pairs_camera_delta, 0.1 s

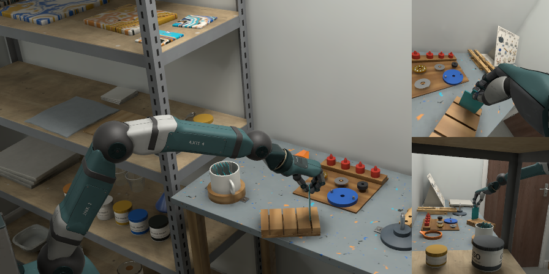R 278 137 1738, 20 68 70, 98 -12 -15, 0, tips 15 41 124, 23 54 125, 7 53 125. Base. Camera 1074, -10 -88 -46

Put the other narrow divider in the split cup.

position x=-7 y=-38 z=-18 thumb thumb_x=+2 thumb_y=+12 thumb_z=-4 index index_x=-1 index_y=-6 index_z=-2 middle middle_x=-1 middle_y=-6 middle_z=-3
